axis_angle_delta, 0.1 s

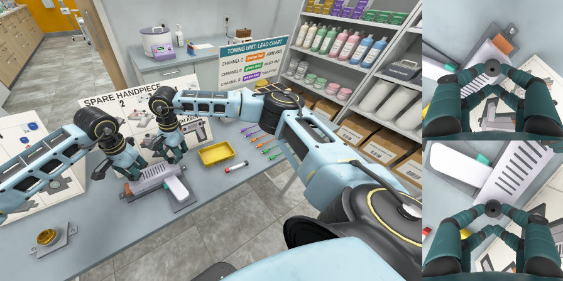R 504 -98 82, -5 6 -100, 82 57 0, 20, tips 19 -17 131, 19 19 131, -19 7 127, -19 -5 127. L 504 39 84, 5 -5 -100, 76 65 0, 19, tips 18 17 131, 19 -18 131, -19 -6 127, -19 6 127. Base. Camera 125 -40 535, 61 -34 -72, -49 -87 0

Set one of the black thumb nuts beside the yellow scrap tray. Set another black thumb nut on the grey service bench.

right position: 0.0 0.0 0.0; rotation: 0.30 0.83 0.47 0.1; gripper: 0.5; thumb: 0.0 1.4 -0.5; index: 0.0 -2.1 -0.8; middle: 0.0 -0.8 -0.4; ring: 0.0 0.8 -0.4
left position: 0.0 0.0 0.0; rotation: -0.45 0.14 -0.88 0.1; gripper: 0.4; thumb: 0.0 -1.3 -0.6; index: 0.0 2.1 -0.9; middle: 0.0 0.8 -0.5; ring: 0.0 -0.8 -0.4
base: 0.0 0.0 0.0
